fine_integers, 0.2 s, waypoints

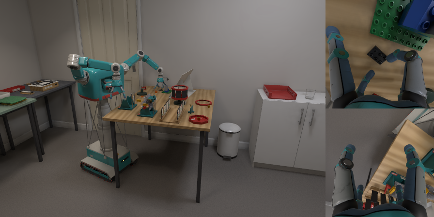R 475 -278 224, -1 0 -100, 0 100 0, 126, tips 0 -73 123, 72 0 123, 0 72 123, -72 0 123. L 243 694 33, 0 1 -100, 95 -30 -1, 39, tips 0 27 111, 95 0 110, 0 -26 110, -94 0 111. Base. Camera 1645 -1484 714, -50 80 -34, 85 53 0
47507,-27840,22373,-42,-31359,30,12610,0,-7260,12320,7241,0,12327,0,7242,12326,-7241,0,12326,24350,69438,3317,-25291,-18489,-17,3949,0,2737,11130,9505,0,10966,0,-2552,11042,-9364,0,11087,0,0,0

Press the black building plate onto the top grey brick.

47516,-27829,22365,-40,-31357,33,12610,0,-7253,12323,7235,0,12329,0,7235,12329,-7235,0,12329,24349,69437,3332,-25286,-18494,-19,4158,0,2779,11152,9631,0,10843,0,-2755,11101,-9663,0,10787,9,1,0
